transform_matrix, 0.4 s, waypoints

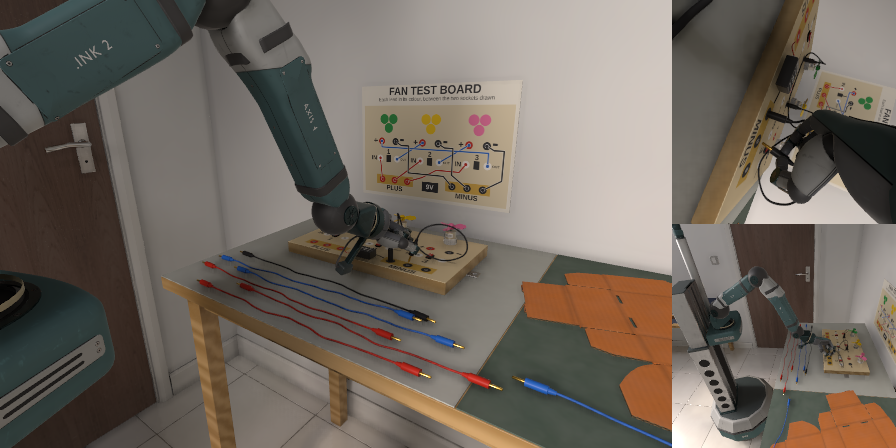R 649 -328 63, 33 -80 -50, 93 38 0, 0, tips 18 37 106, 19 56 108, 7 45 62. Base. Camera -124 -415 364, 90 30 -31, 31 -95 -3
matrix: -0.187 0.926 0.327 0.649 0.463 0.377 -0.802 -0.328 -0.866 0.001 -0.499 0.063; gripper: 0.000; thumb: 0.018 0.037 0.106; index: 0.019 0.056 0.108; middle: 0.007 0.045 0.062
base: 0.000 0.000 0.000

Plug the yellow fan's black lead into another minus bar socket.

matrix: -0.187 0.927 0.325 0.651 0.464 0.375 -0.802 -0.327 -0.866 0.001 -0.500 0.063; thumb: 0.020 0.050 0.099; index: 0.022 0.043 0.100
